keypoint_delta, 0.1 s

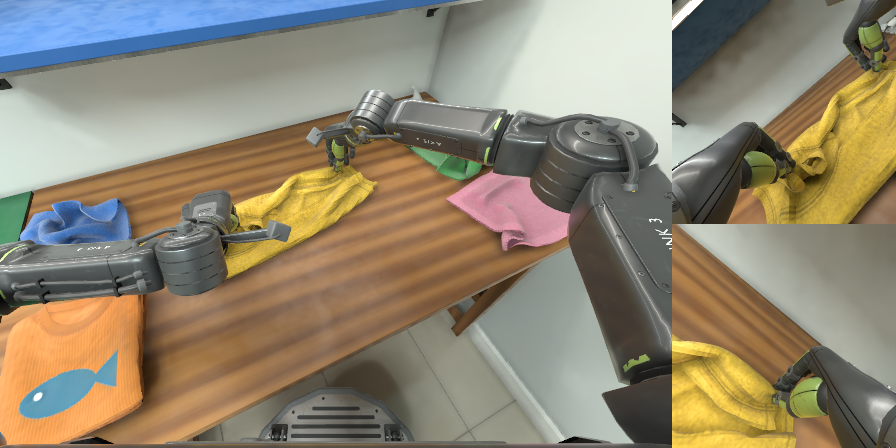R 1 454 542, -3 100 6, -42 -7 90, 0, tips 17 39 125, 22 53 126, 7 51 125, -13 47 122, -28 49 109. L -198 431 335, -10 94 33, 28 35 -90, 0, tips 15 -50 124, 23 -53 126, 3 -47 126, -12 -47 122, -28 -49 109. Base. Head 0 52. Camera 486, 0 78 62, 100 0 0

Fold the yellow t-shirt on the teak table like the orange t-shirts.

R500500500t504544474i496472486m498488493r500500500l500500500 L503511495499500500499500500t505463477i495526486m502513492r500500500l500500500 B500500500 E501500
